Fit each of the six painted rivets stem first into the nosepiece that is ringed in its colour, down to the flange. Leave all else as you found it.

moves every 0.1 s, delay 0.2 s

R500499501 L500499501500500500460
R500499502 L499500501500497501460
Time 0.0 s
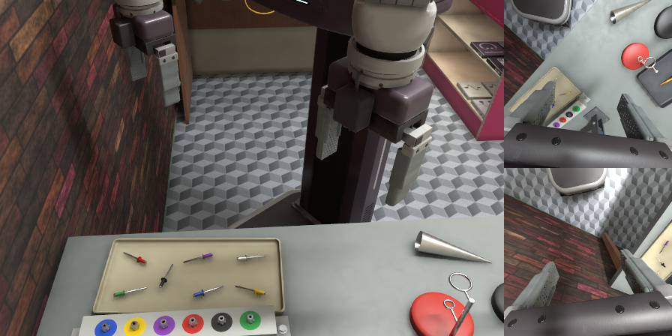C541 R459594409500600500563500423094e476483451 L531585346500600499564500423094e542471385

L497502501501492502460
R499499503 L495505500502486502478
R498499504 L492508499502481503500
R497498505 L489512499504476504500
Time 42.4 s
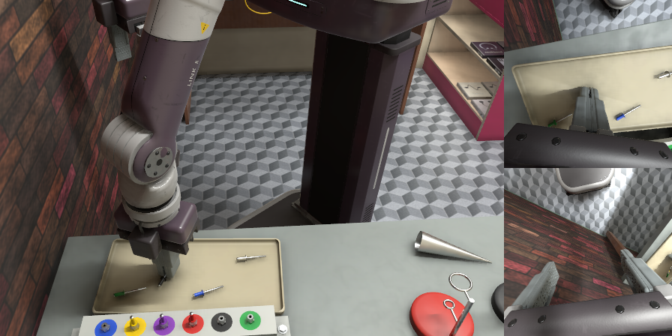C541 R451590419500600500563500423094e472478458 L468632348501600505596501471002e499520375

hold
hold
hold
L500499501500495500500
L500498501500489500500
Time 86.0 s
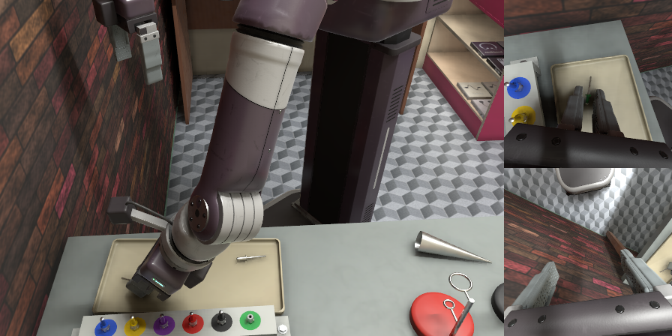C541 R451590419500600500563500423094e472478458 L459631342444581520534500594004e513528364

hold
L500496502
L500493502
L500491501
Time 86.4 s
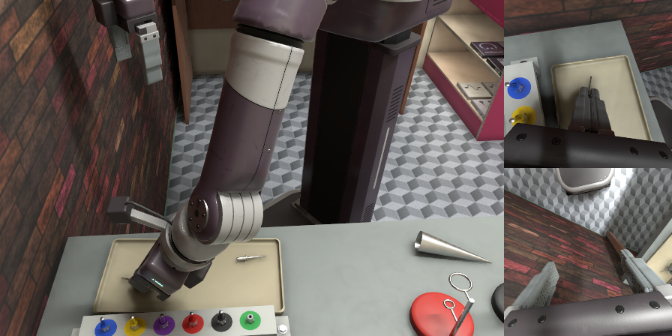C541 R451590419500600500563500423094e472478458 L459630342444581520534501594004e513527364

L501491501
L501494501
hold
hold
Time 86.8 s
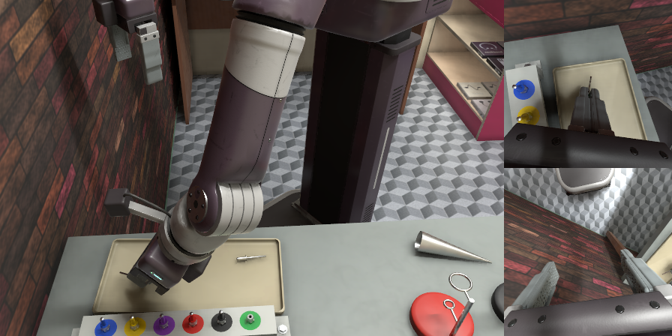C541 R451590419500600500563500423094e472478458 L459627342444581520534501594004e514525364

L503496500496501497504
L507493498492502493500
L512490496487504489500
L516487495482506485500
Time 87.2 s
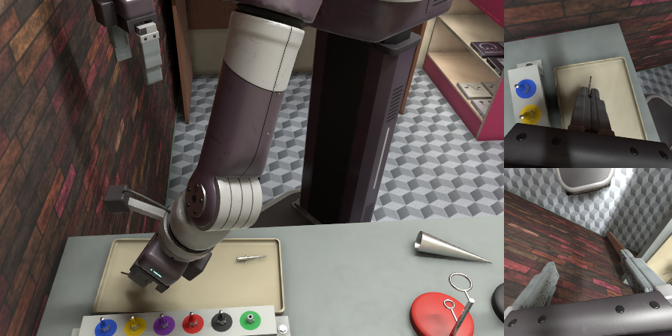C541 R451590418500600500563500423094e472478458 L461626341448584516535504594004e513521365

L521483493478507482500
L525481491476508481500
L523482490477507487500
L521484491480506493500
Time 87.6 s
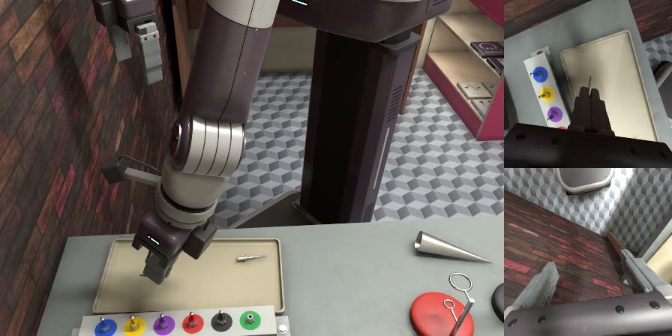C541 R451590419500600500563500423094e472479458 L470619336472595488549525584004e510507372

L523486492482505495500
L527487491481507491500e506489514
L530487491478508484500
L530490490479508477500
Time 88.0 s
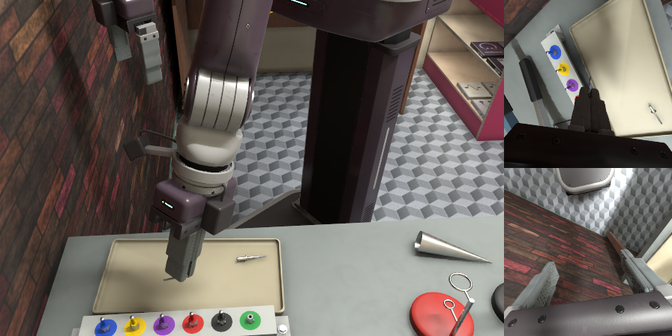C541 R451589419500600500563500423094e472478458 L478614332478592467558540571004e512500378

L528493490482508472500
L526497491485507469500
L524500492487505468500
L521503494490504471500
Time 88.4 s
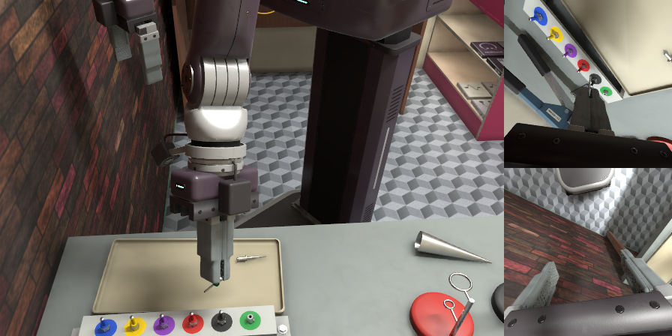C541 R451590419500600500563500423094e472478458 L491611327510581443581527552004e505499379

L516505496492503475500
L510505497494502482500
L506504499496501488500
L503502500497500494500
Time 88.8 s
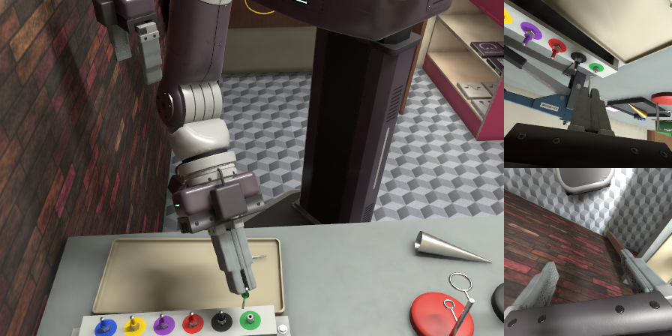C541 R451590419500600500563500423094e472478458 L497613325531569435588506547004e498509381

L501500501499500498500
hold
hold
hold
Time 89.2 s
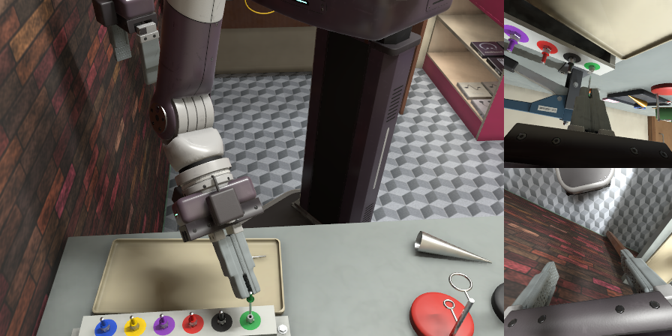C541 R451590419500600500563500423094e472478458 L497614325534566433588502547004e497512381

L501500501
L500501501
L500503502501500500500
L500503502
L501502501
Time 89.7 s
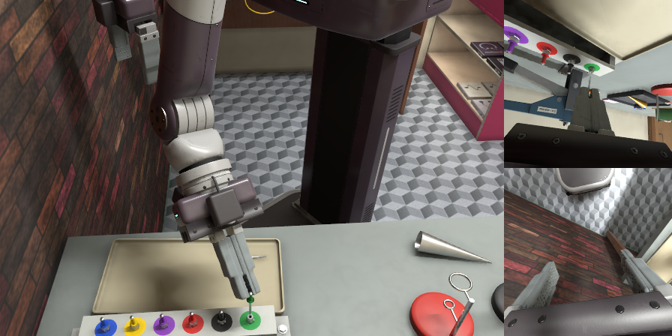C541 R451590419500600500563500423094e472478458 L497615325534567434588501547004e497513381

L501501501
L500501501
L500501501
hold
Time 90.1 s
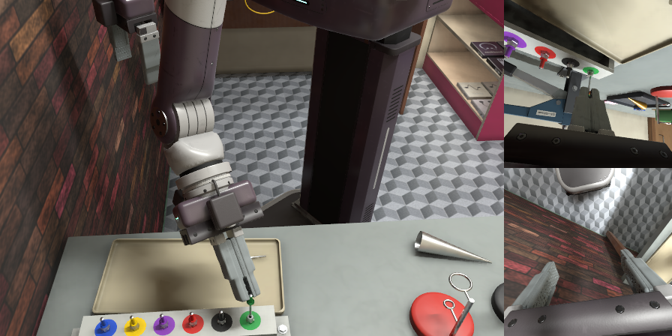C541 R451590419500600500563500423094e472478458 L497616325534567434588501547004e497514381

L501501501
hold
L500501501
L500502501
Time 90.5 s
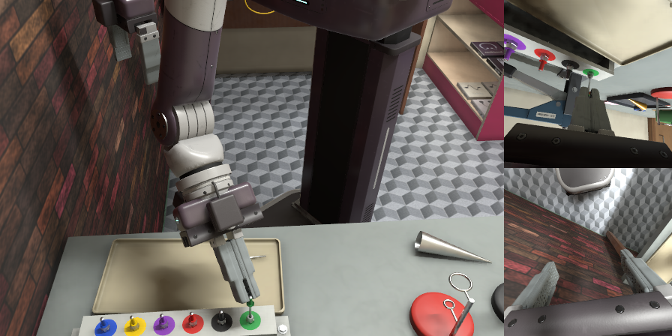C541 R451590419500600500563500423094e472478458 L497617325534567434588501547004e497514381

L500503501
L501504501
L501505501
L500504501
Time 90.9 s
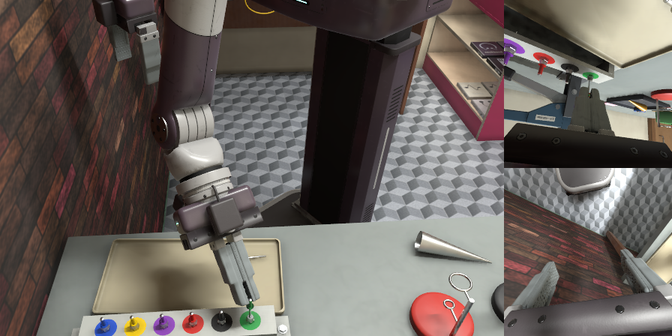C541 R451590419500600500563500423094e472478458 L497618325534567434588501547004e496516380

L500504501
L501504501
L501505501
L500505501
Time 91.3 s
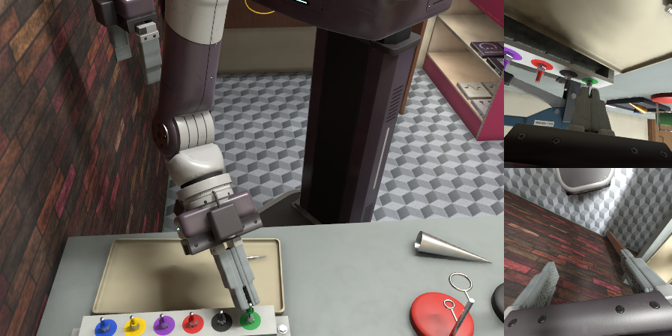C541 R451590419500600500563500423094e472478458 L497621325534567434588501547004e496518380

L500504501
L500503501
L501503501
hold
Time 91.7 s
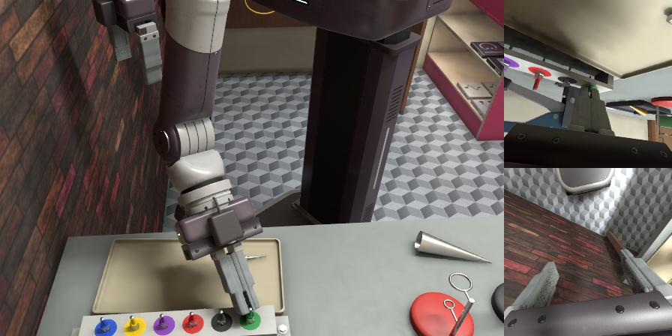C541 R451590419500600500563500423094e472478458 L497623325534567434588501547004e496520380

hold
L501500501500500500516
L500499501
hold
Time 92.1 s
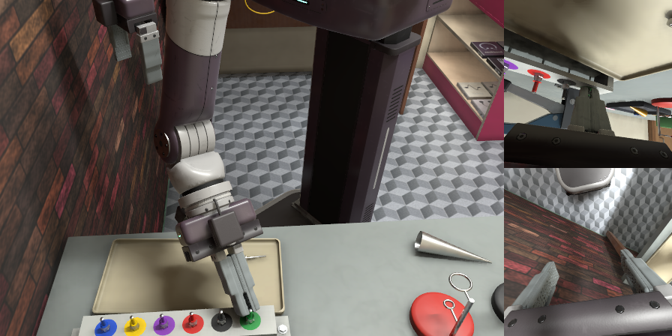C541 R451590419500600500563500423094e472478458 L497624325534567434588501547020e496521380

hold
hold
L501499501
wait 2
L500494503
L498488505
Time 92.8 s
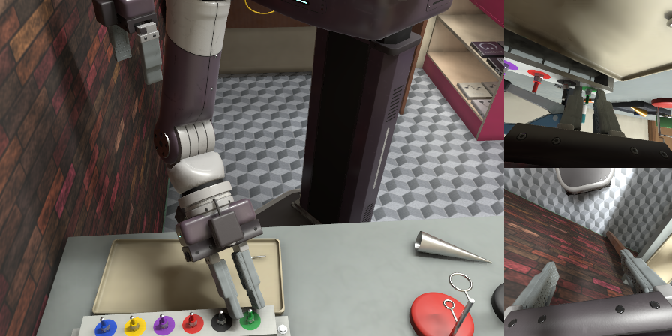C541 R451590419500600500563500423094e472478458 L497624325534567434588501547020e496521380

L497481508
L495476511500500500530
L493472515
L492470517
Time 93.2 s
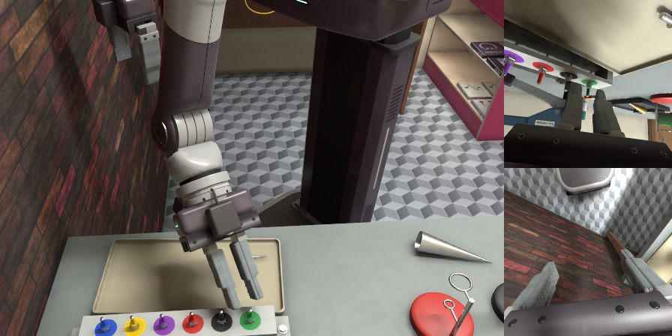C541 R451590419500600500563500423094e472478458 L496618327534567434588501547020e495514383

L492474516
L494480514
L496486509
L497491505
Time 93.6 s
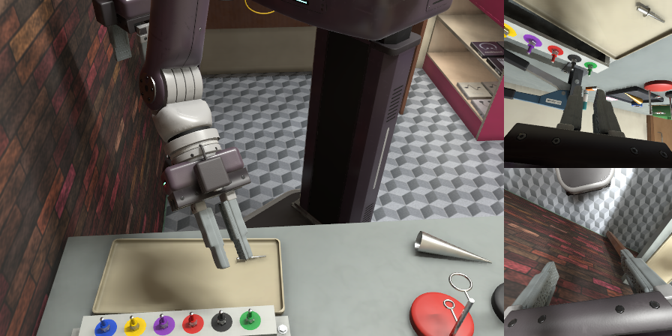C541 R451590419500600500563500423094e472478458 L492606335534567434588501547024e494504389

L500496503
L501498502
hold
hold
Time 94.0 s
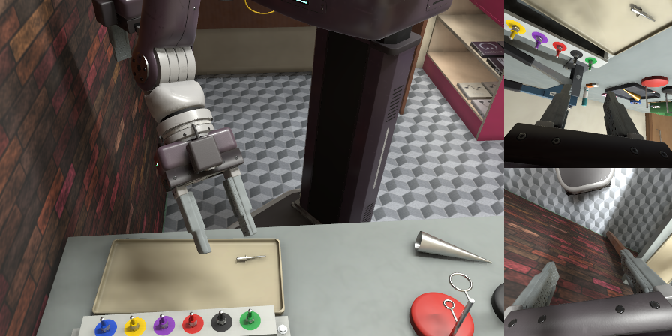C541 R451590419500600500563500423094e472478458 L491604336534567434588501547050e494502390

hold
hold
hold
hold
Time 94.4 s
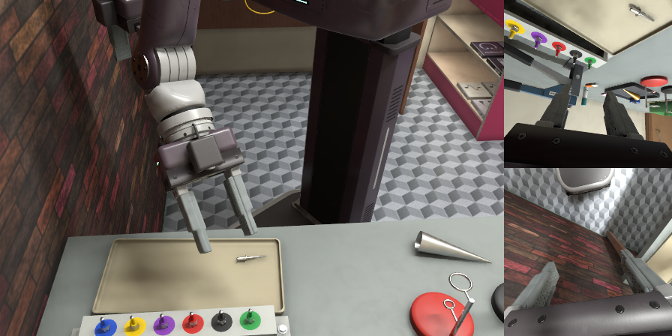C541 R451590419500600500563500423094e472478458 L491604336534567434588501547050e494502390

hold
hold
hold
hold
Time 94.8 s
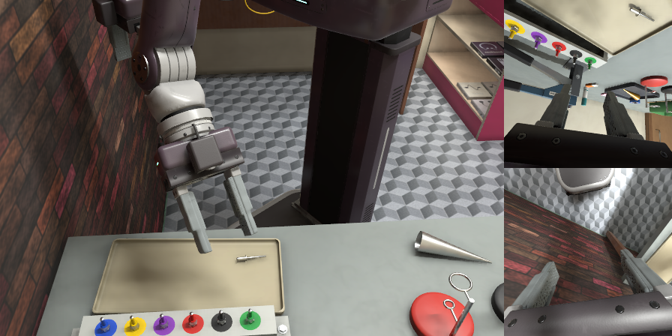C541 R451590419500600500563500423094e472478458 L491604336534567434588501547050e494502390

done
